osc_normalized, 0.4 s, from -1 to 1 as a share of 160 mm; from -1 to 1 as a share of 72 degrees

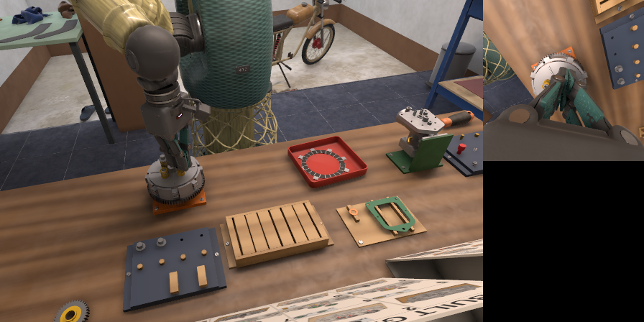R 746 -308 112, 0 1 -100, 71 -71 0, 0. Base. Camera 1266 -307 529, -73 19 -65, 29 96 -4

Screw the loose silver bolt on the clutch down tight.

[0.000, 0.000, 0.000, 0.003, -0.001, -0.005, 0.67, 0.000, 0.000, 0.000]
